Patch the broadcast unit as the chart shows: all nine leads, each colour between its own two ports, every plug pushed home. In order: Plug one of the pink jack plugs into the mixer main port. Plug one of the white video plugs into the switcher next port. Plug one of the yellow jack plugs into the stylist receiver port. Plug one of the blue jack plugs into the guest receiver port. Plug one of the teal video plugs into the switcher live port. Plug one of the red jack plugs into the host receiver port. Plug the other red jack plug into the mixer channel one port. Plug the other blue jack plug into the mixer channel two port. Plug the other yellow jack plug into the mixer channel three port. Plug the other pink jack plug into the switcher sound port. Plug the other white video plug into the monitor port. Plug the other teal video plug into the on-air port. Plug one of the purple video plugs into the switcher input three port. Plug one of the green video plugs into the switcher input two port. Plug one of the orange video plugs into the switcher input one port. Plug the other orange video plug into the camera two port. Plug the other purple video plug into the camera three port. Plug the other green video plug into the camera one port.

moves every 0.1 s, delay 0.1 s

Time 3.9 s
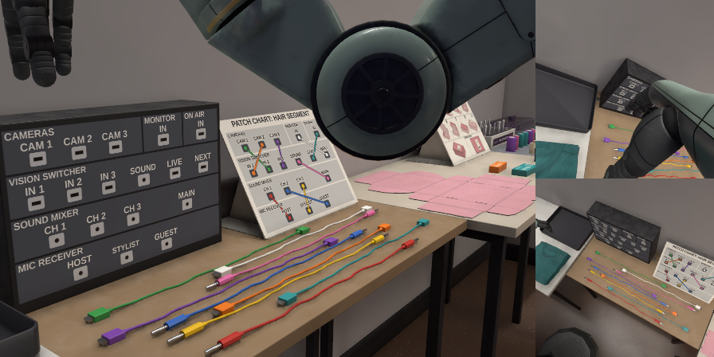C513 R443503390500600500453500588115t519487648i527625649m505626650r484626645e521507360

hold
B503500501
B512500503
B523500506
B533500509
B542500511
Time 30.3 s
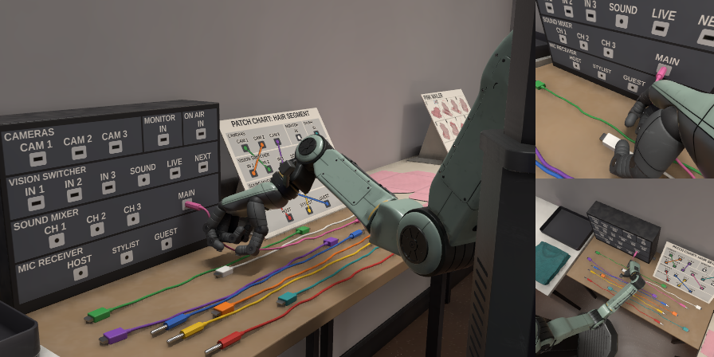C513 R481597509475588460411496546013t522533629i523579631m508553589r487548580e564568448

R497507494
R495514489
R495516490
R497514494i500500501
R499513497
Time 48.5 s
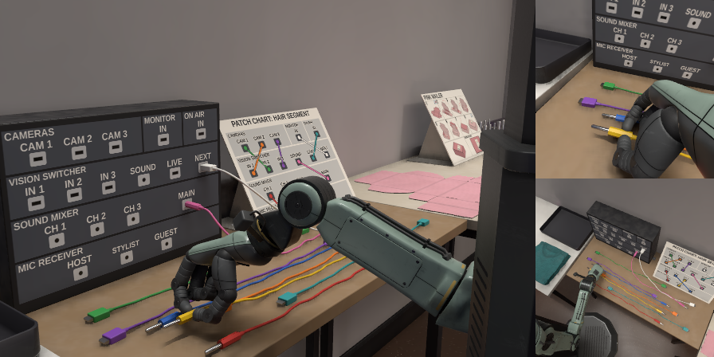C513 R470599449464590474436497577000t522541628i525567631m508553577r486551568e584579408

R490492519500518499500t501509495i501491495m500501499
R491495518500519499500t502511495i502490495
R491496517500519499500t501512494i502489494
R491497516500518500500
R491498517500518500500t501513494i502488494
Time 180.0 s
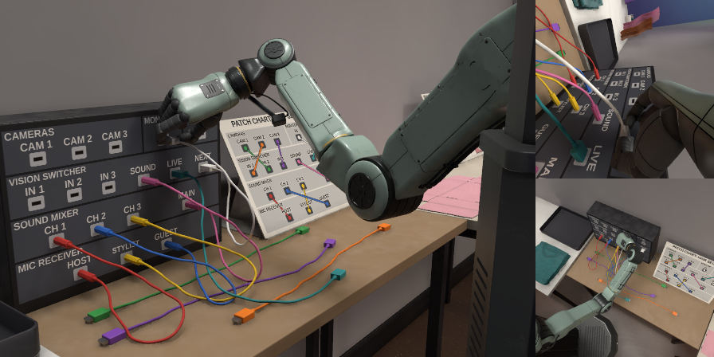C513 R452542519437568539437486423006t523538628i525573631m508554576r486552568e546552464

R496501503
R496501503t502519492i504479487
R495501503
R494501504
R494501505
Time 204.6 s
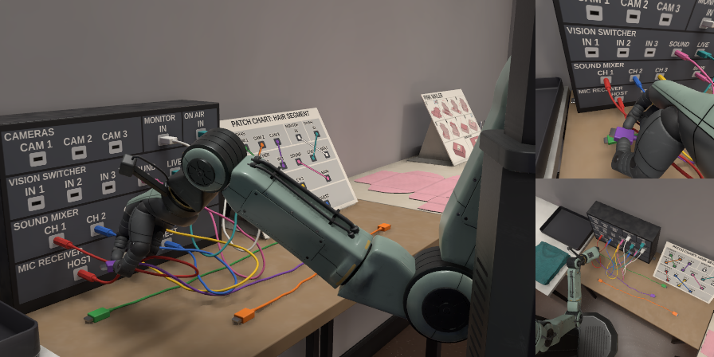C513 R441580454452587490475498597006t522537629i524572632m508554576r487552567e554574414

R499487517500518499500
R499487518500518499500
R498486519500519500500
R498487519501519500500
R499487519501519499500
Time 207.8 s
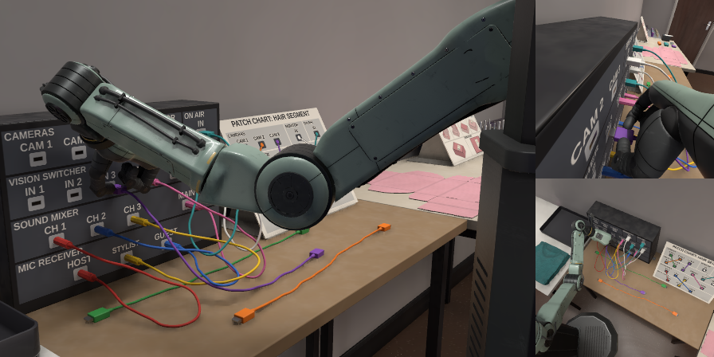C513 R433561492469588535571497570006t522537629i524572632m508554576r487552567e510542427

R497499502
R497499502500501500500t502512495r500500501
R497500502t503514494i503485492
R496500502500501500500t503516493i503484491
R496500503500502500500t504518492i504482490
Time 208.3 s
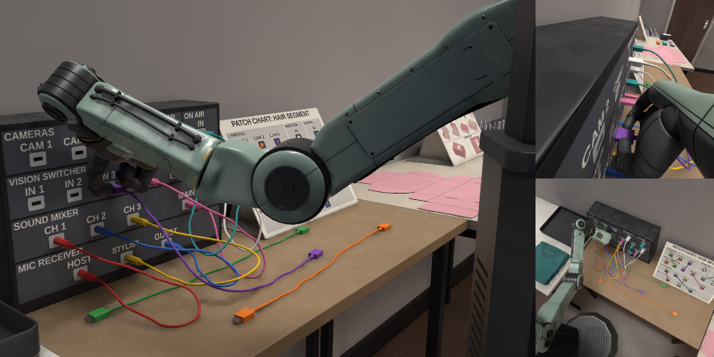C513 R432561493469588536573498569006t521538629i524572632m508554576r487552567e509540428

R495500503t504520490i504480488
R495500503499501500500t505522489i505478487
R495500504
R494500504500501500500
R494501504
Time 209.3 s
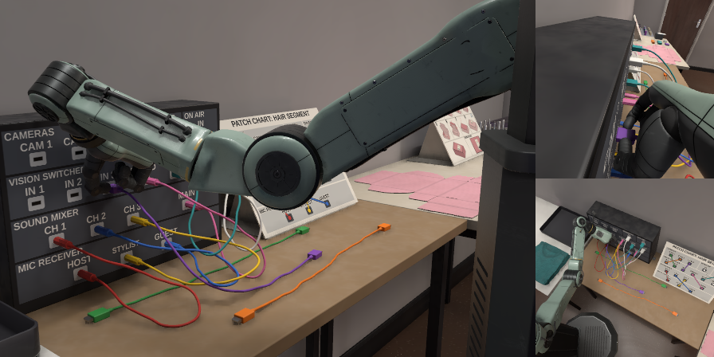C513 R430561494471588537576498565006t519538628i524572632m508554576r487552567e506536429

R498500502t502511496i502488494
R500500500t500501500i500499500
R501500500t500499500i500501500
R501500499500500500500
R504501497500499500500t500499500i500501500
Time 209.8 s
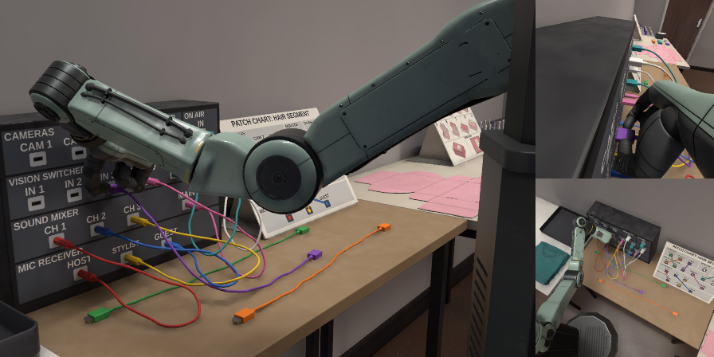C513 R430561494470588537575498566008t519537629i523574633m508554576r487552567e507537428

R507502495500498500500t500499500
R510502492500497500500t500495499i499505499m500500501r500500501
R512503490500497500500t503500500i501496498m500498514r500496512
R510503492500497500500t503500500i501492498
R506503496t502500501i501493499
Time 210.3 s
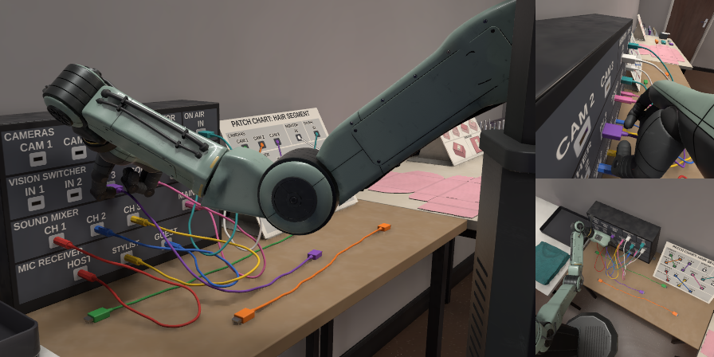C513 R435563490468588535572498570008t522535629i524572631m508552587r487548577e512545426

R503502498t501498500i501494500r500500503
R502500499i501495500
Ri500495500
R499500501t500505499i500497498
Rt501513496i502490494m500500497r500500497
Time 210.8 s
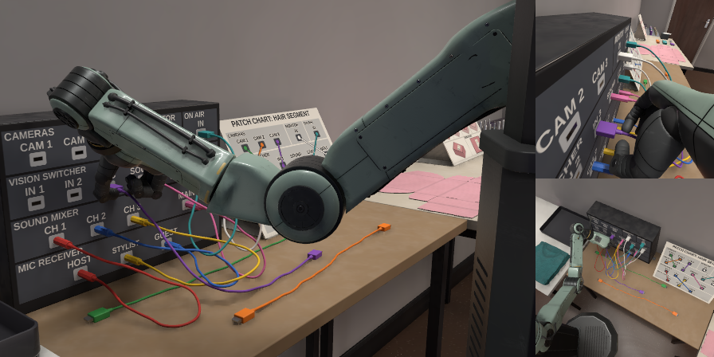C513 R436563489468588535572498570006t523533629i525565631m508552589r487548580e513546425

R498500501t500502500i501496499m499500500r499500500
R498499501t500501501i500501501m500500501r500500501
R497498500500499500500t499502502
R496499501
R497500501t500506500
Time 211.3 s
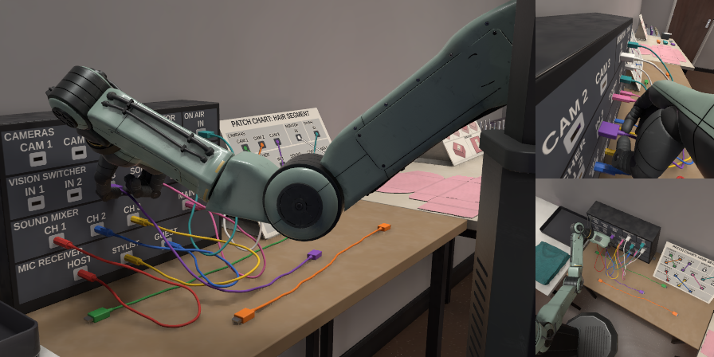C513 R435563490468588535571498570000t522541629i525565631m508552590r487548580e513545426

R498500502t500506500
R497500503t500503499i500497499
R497499504t502510495i502489494m500500497r500500497
R496499504t503517490i504482489m500499496r500500496
R495500504t504520488i505480487
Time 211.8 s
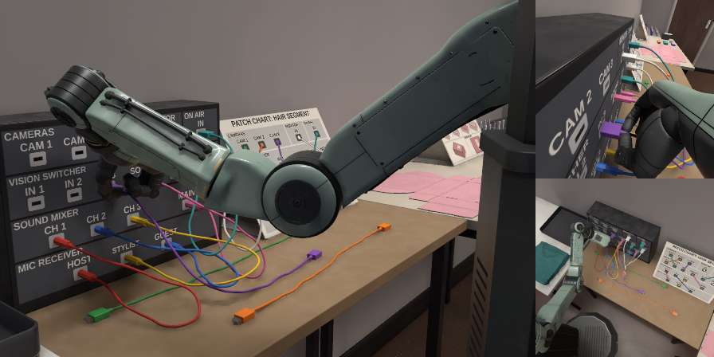C513 R435563490468588535571498570000t521546628i525565631m508552587r487549578e512544426

Rm500500496r500500496
R496499504t504518490m500500496
R496499504500500500500i504481488m500500496r500500497
Rm500500496r500501497
hold
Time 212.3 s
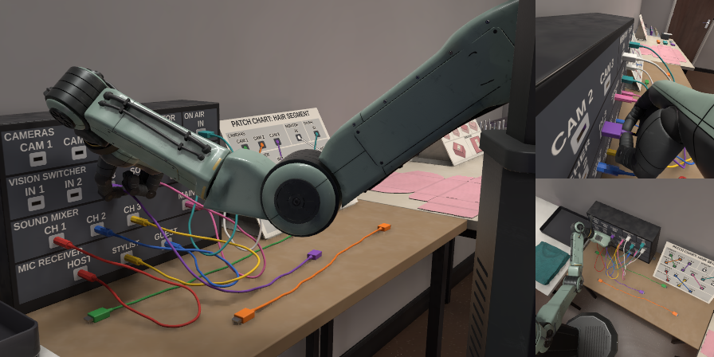C513 R435563490468588535572498570000t521546627i525565630m508552581r487549573e512544426

Rm500500497r500500497
R498499502t503511494i502489492m500500501r500499501
R500499500t502497501i500503498m500500506r500499505
R500500500500500500500t501488502i498514500m500500505r500500508
Rt501486503i498515500m500500503r500500507
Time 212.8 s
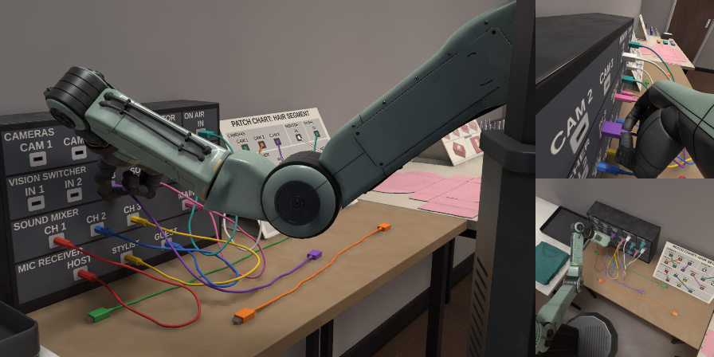C513 R435563490468588535572498570000t521545627i525567630m508552583r487548574e512545426

R501499500t501485503i498514500m500500503
R501499499t502489501i499504500m499501505
R503494497t501498499
R506487494500499500500t500501499i500500501
R508484488500496500500m500500501
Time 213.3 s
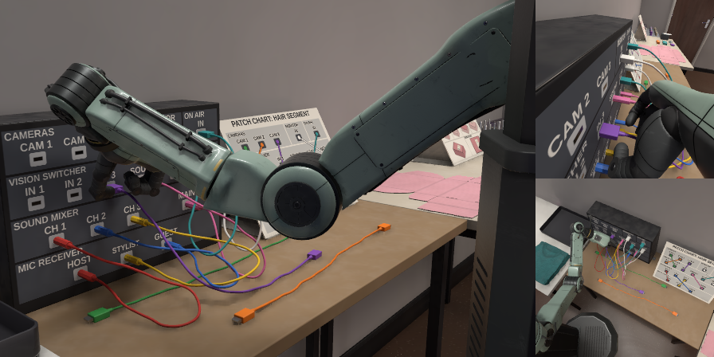C513 R436560489468588535571498570017t522530629i523581630m507553589r487548580e513545425

R506487484500493500500
R500493481500489500500
R495498479500484500500
R492501479500482501500
R491503480500483501500
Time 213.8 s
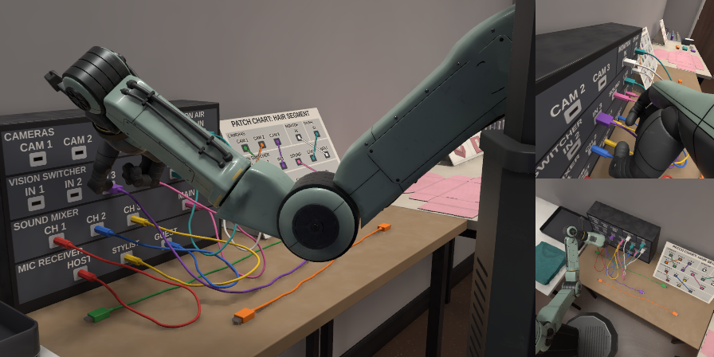C513 R435556478459588526552498585017t522531629i523582631m508552589r487548580e519552420

R491506479500482500500
R491507479500482500500
R491507481500482500500
R491508482500482500500
R491509482500482501500
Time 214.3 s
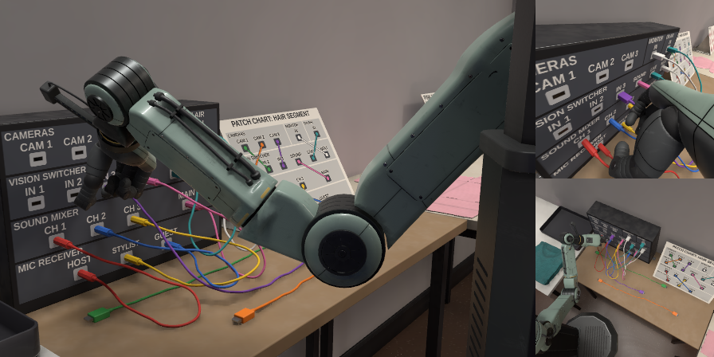C513 R430560466454588511520498598017t522531629i523582631m508552589r487548580e526559417

R492511482500482500500
R493512483500482500500
R493511484499482500500
R494513485499482500500
R494514487500482500500
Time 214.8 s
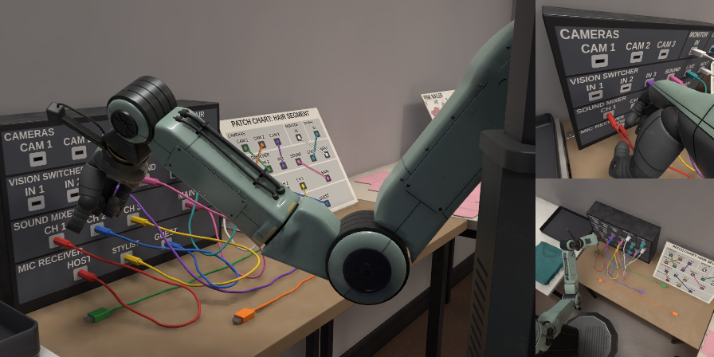C513 R425567456453588494484498599017t522531629i523582631m508552589r487548580e533564417

R496515489500482500500
R496516490500482500500
R497518491500482500500
R498519494500482501500
R500521497500482501500
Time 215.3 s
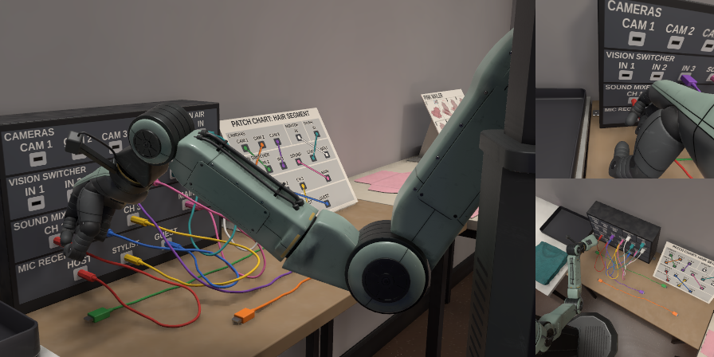C513 R423577449459589479451497587017t522531629i523582631m508552589r487548580e540567419

R502523500500482501500
R504527504500482501500
R505531509500483501500
R505530510500488501500
R505527509499493500500
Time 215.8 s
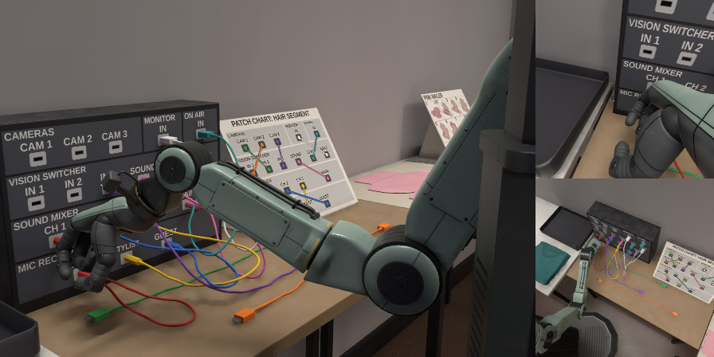C513 R425591451466588468426496568017t522531629i523582631m508552589r487548580e546570423

R503518506499497500500
hold
hold
Ri500499499m501500501
R502505503t500501500i500498500
R506510509500500498500t500501499i500498499m500501500
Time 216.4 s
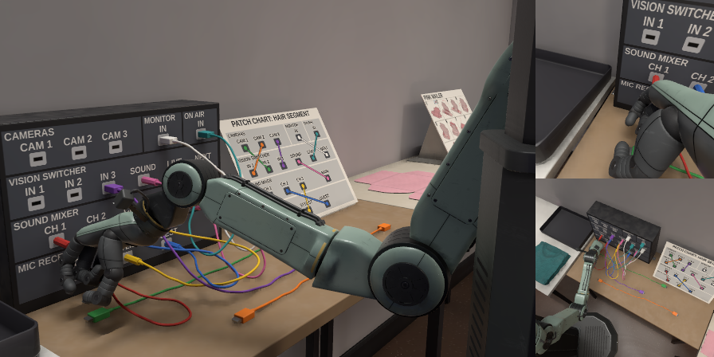C513 R426595452466588468424495565017t522531629i523582631m508552589r487548580e548570423

R511516516501500496500t500505498i500495498m500500497r500500498
R513520517501501496500t500501500i500499500m499500500r499500500
R512521515501502497500t500503499i500497499m500500499r500500499
R507519510t500499501i499503501m500500502r500500501
R503516505499501499500t500500501i500500501m500500501
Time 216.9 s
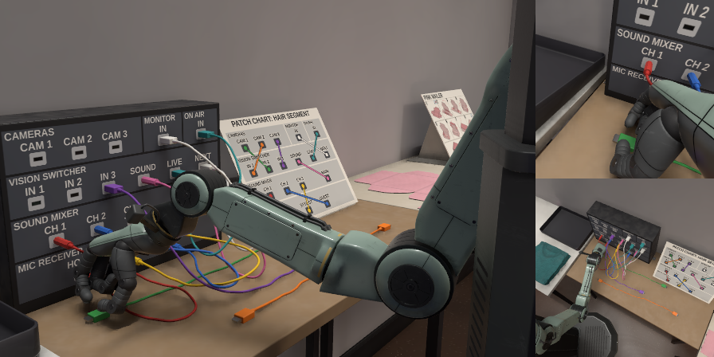C513 R430602458470591472424495565012t522534628i524578630m508552589r486548579e550571423

R501511501t500502501i500497501
R501507500t500504500
R501505500t500505500i500495500
Ri501495500
Rt500498500i500499500
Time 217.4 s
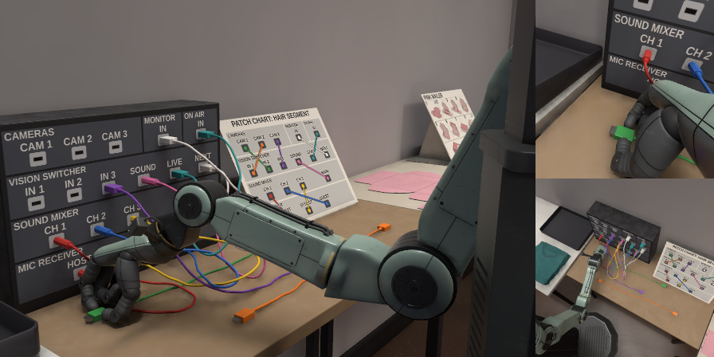C513 R431606459470591473424494565007t522537629i524575631m508552590r486548580e551571423

Rt501504497i501494497m500500498r500500498
Rt501510495i502489494m500500496r500500496
Rt502515494i503486493
Rm501500496r500500496
Ri502486493m501500496r500500497
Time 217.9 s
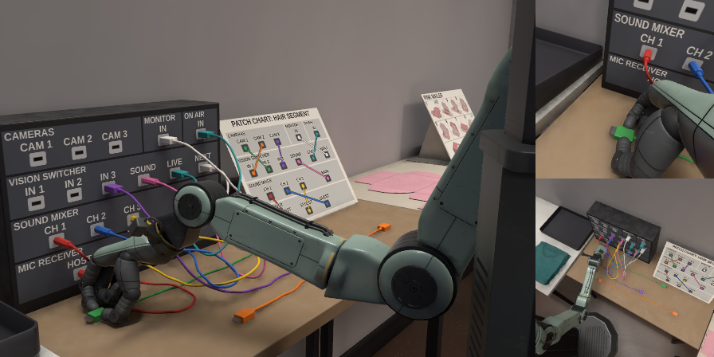C513 R431606459470591473424495565006t522538628i524573630m507553586r486549576e551571423

R501502501t501514494r500500497
Rm500500496r500501497
Rt501515493m500500496r500501497
R501503500
R501501500t502517492i504483491m500500497r500501497
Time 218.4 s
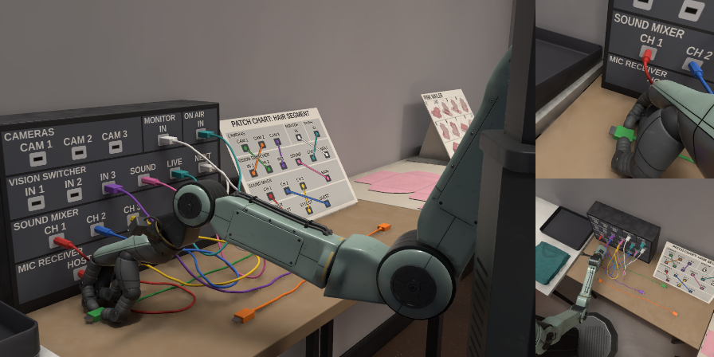C513 R431606459470591472424495565006t522538629i524573630m508553581r486550572e551571424

R501491500t502520490i504481489m500500497r500501497
R502479499500502501500i502480489m500500497
R506470498500508502500t502520490m500501498r500501498
R510466497500513502500
R510467496501516501500
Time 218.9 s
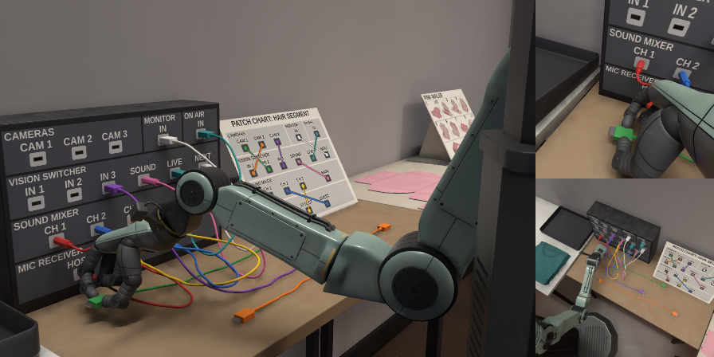C513 R433596459466591474430494571005t522538629i529572631m508554576r486551568e553572422

R508471496501517501500
R505473498500518502500t503521489i499480488
R504475499500519501500
R502478500500518501500
R500480501500518501500
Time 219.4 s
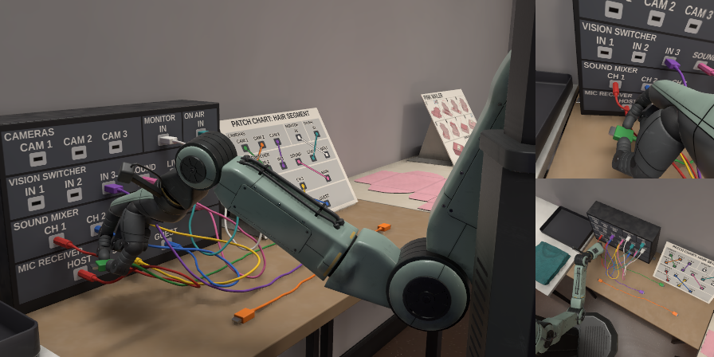C513 R436581458457590488458492590006t522538629i524572631m508554576r486552567e551572417

R498481502500519500500
R496482502500518500500
R495484503500518500500
R494484504500519500500
R493485504500518500500
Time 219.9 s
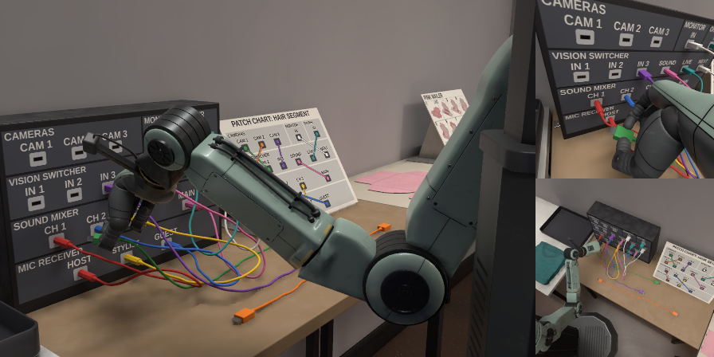C513 R435572460454589503492492599006t522538629i524572631m508554576r486552567e539567415

R493487505500518499500
R493488506499518499500
R492488508499518499500
R492490509499518499500
R493491509499518499500
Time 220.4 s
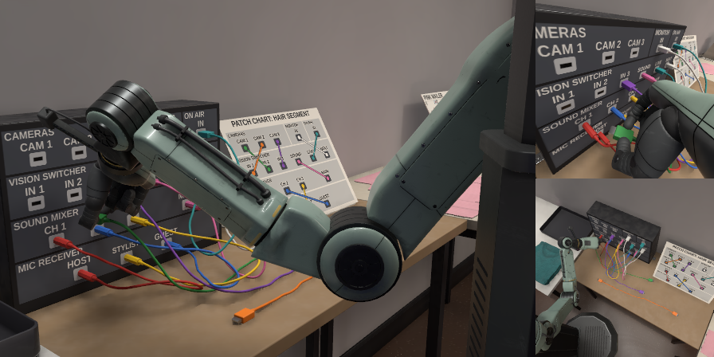C513 R431565465458589517527494596006t522538629i524572631m508554576r486552567e524557415

R494492509498518498500
R494492510498518498500
R494494513498517498500
R493496515497516497500
R491498516497513498500
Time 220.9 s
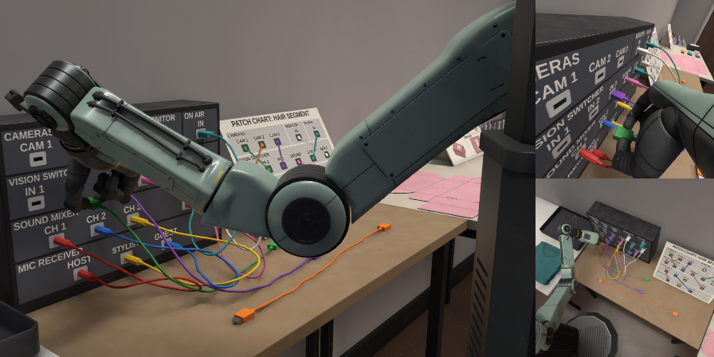C513 R427561471469591527558496582006t522538629i524572631m508554576r486552567e508542418

R489500515498509499500
R493501509499504499500
hold
hold
hold
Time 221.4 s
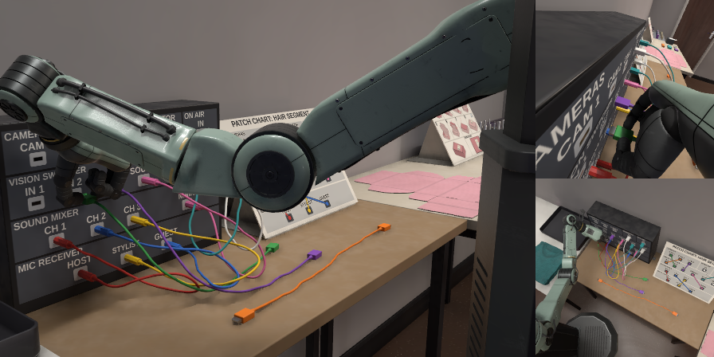C513 R424562476474593528567496575006t522538629i524572631m508554576r486552567e503535421

hold
R497500503499499498500
R495499505498499497500
R495499505498500498500
R496499503
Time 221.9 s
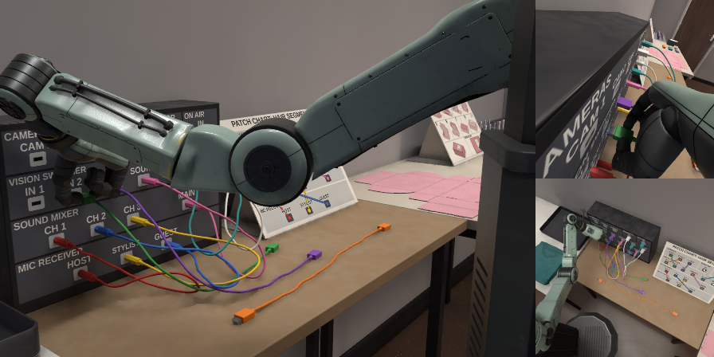C513 R423562477476593526566495575006t522538629i524572631m508554576r486552567e502532422

R497499502
R498499502
R498500502500501500500
R497500502
R497500502500501500500
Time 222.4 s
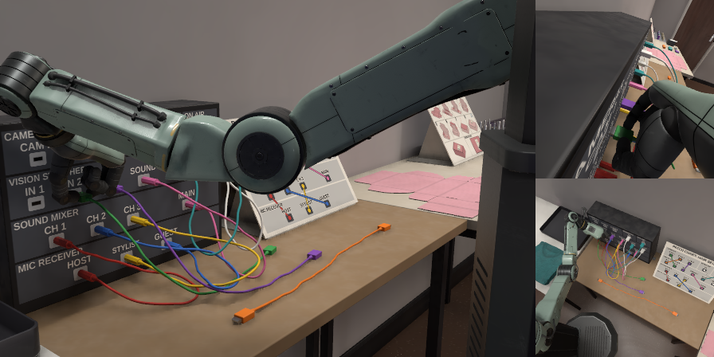C513 R421561479477594526567496575006t522538629i524572631m508554576r486552567e499528423

R496500503500502500500
R496500503
R496500503500501500500
R495500503500501501500
R494500503500501501500
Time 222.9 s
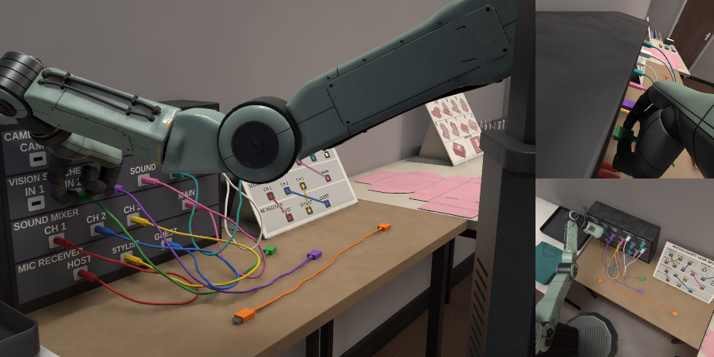C513 R421561479478594526569496573006t520538629i524573632m508554576r486552567e498526424

R494500504500501500500
R494501504
R494501503500501500500
R494500503
hold
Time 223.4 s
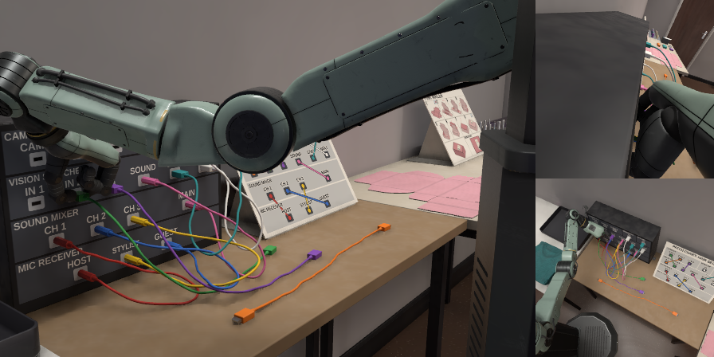C513 R420561480479594527571496571005t520539629i524573632m508554576r486552567e496522424

R495501503500500500500
hold
hold
R498500502t503511495i502488494
R500500500500500501500t501500500i500499500
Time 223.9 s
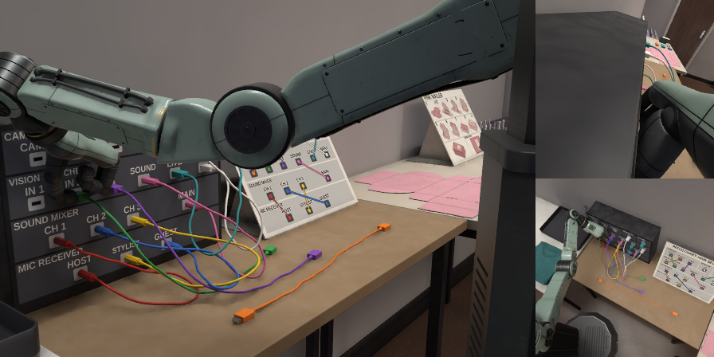C513 R420561480478594527571496570006t520538629i524573632m508554576r486552567e496523424

R501500500t500499500i500501500
R501500499
R503501497t500499500i500501500
R507502494i500501500
R511503491t500495499i499505499m500500501r500500501
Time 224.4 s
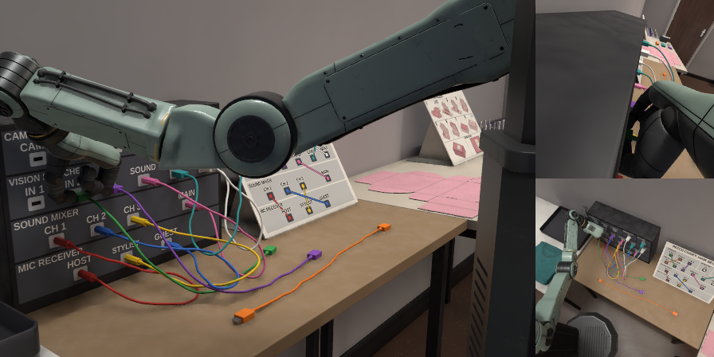C513 R421562479478594527571496570009t520537629i524575632m508554576r486552567e497525424

R512503489t503503499i501495497m500498513r500497512
R510502491t503513496i502486494m500498510r500497510
R506502494t504521492i504480490m500500504r500499504
R503502497t500497501i499502501m500501504r500500504
Ri499504503m500500504
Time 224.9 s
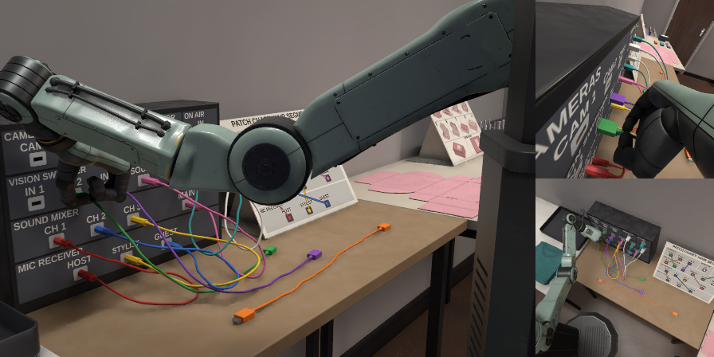C513 R425563475478593528571496570000t523545625i526565627m508553585r486549576e502533421

Rt500499500i500497500m500500502r500500501
R500499499t502511495i503486494m500500496r500500496
R499499500t500499501i500501501m500500501r500500501
R498500501t499498503i498503503
R497499501t500504500i499497500m500500502r500500501
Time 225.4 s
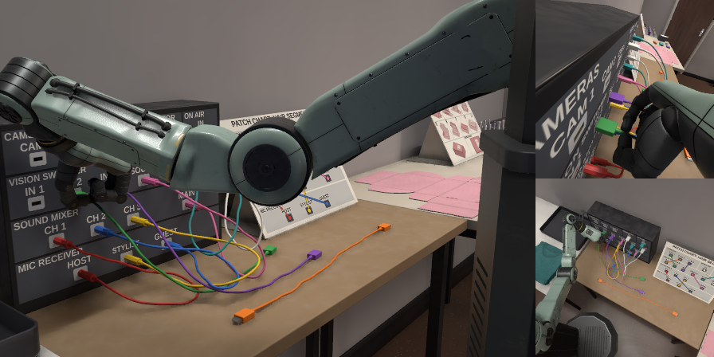C513 R425563475478594527571496570000t523541628i525566630m508552589r486548579e501532421

R498500502t502514494i502487493m500500496r500500497
R498500502t503520489i504481488
R498499503m500500496r500500496
R496499505t502516491m500500496r500500497
R494500506m500500496r500500497
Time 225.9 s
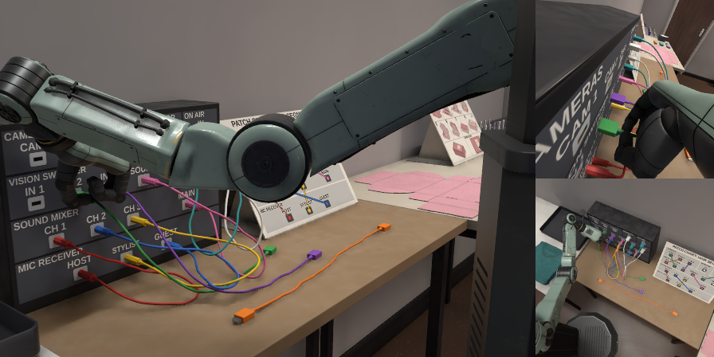C513 R425563475478594527571496570000t522547626i525563629m508552584r487549575e501531421

R494500506m500500496r500501497
R493500507t503515492m500500496r500501497
R492500507r500501497
R492499507i504483490m500500497r500501497
Rm500501497r500501497
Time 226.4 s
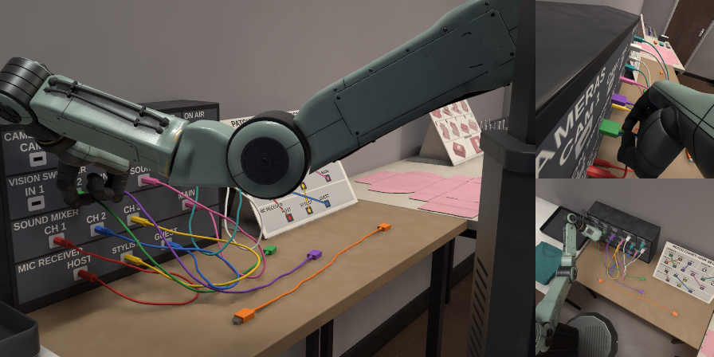C513 R425563476478593528571496570000t519549625i525564629m508553578r486550570e501531422

R493500506
Rm500501499r500501498
hold
R494500505t507514493r500501500
R497500503t506507497i502490494m500500502r500499503
R500500500500500500500t504494503i499505499m500500505r500499506
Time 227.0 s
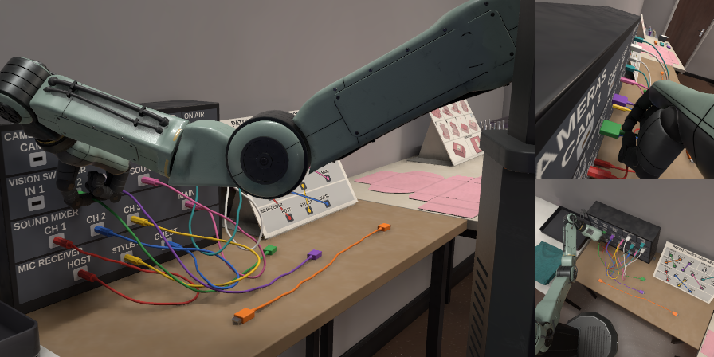C513 R425563476478593528571496570000t518549625i525564629m508554576r486551567e501531422

R500500500t503486504i498515501m500497510r500497511
Rt503485504i498517501m500499511
R500499500t502487503r500499506
R501498498t501495500i499504501m500501504
R504493496t501499499
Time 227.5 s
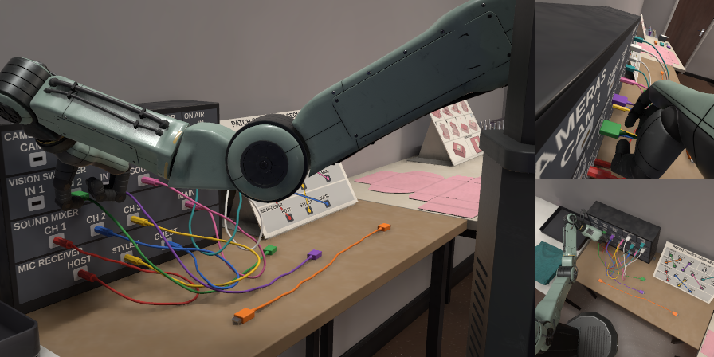C513 R425563476478593528571496570013t522533630i523580630m508552588r486548579e501532422

R508487495500499500500i500499500
R512486494502496502500t500501499
R514489493503492504500
R517495494501488502500
R519499497500486500500
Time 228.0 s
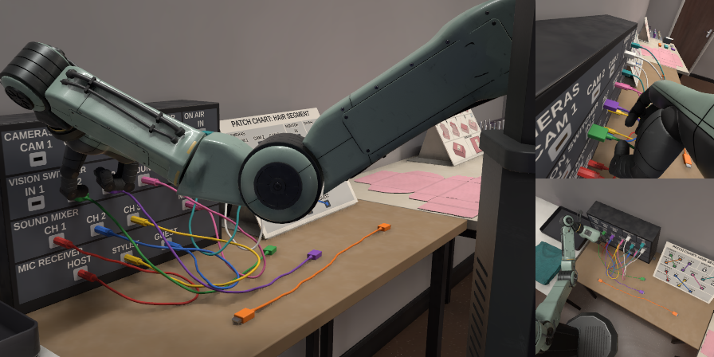C513 R430557473471592527564497576014t522533629i523580631m508552589r486549580e509543419

R520503500500484501500
R520506500501483502500
R520507499501482502500
R520507498500482502500
R521509498500482502500
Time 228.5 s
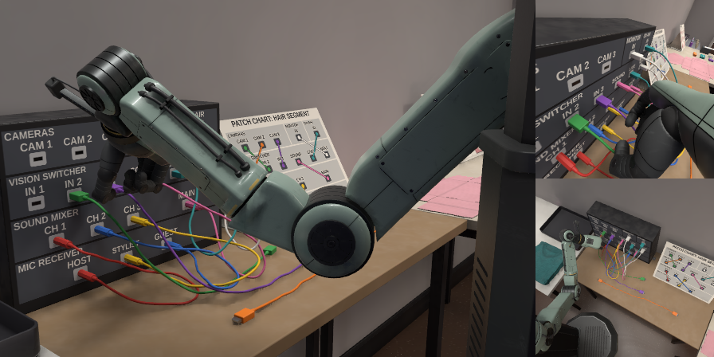C513 R441559471462591517536498593014t522533629i523580631m508552589r486549580e527559419

R521510498500482502500
R522510498500482501500
R523511497500482501500
R523512497500482502500
R523513497500482502500
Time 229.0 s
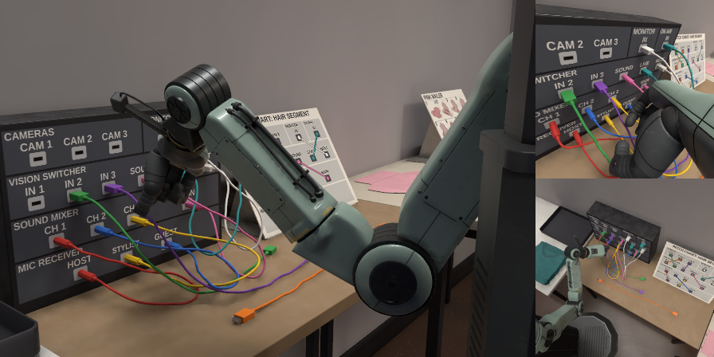C513 R453565469456590502501499600014t522533629i523580631m508552589r486549580e548571419

R524513496499482501500
R525514495499482501500
R526516495500482501500
R526516495500482501500
R526517494500482501500
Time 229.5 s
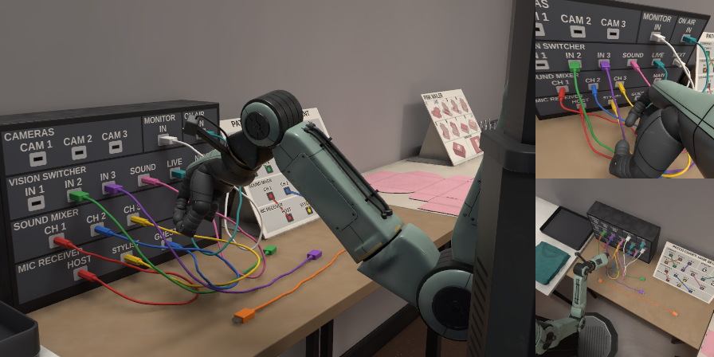C513 R466573466456589486466498594014t522533629i523580631m508552589r486549580e569577417

R527519494500482500500
R528521493500482500500
R527523493500482501500
R527526493500482501500
R527529492500483501500
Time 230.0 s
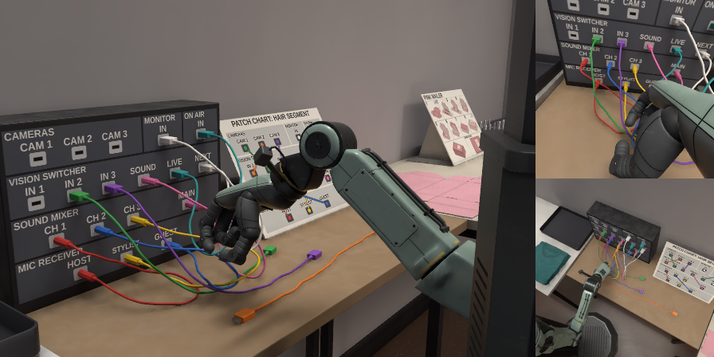C513 R482584462463588472435497576014t522533629i523580631m508552589r486549580e585579409

R522529493500486501500
R514527496500491500500
R507518498500495500500
hold
R501500500
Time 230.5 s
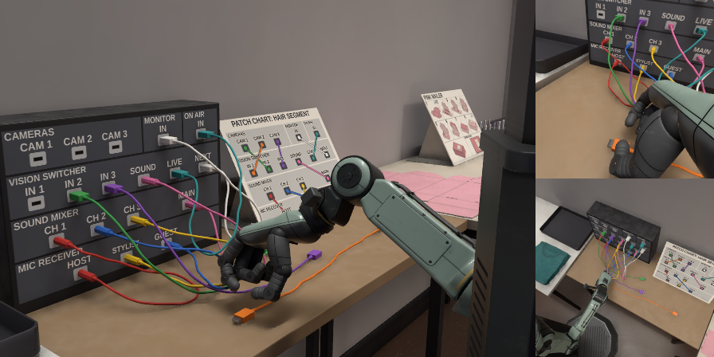C513 R491597459468588465422496562014t522533629i523580631m508552589r486549580e590579403

hold
R500501500
R500509500
R500519500
R500521500
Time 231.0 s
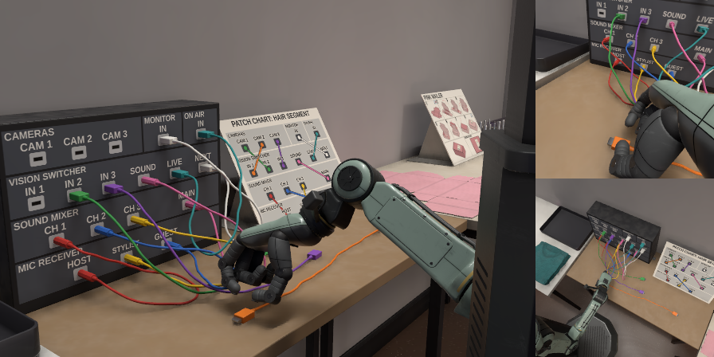C513 R491600459468588465422496562014t522533629i523580631m508552589r486549580e591579403

R500518500i500499500
R500512500t500504500i501495500
R500506500
Rt500504500i501495500
Ri500495500
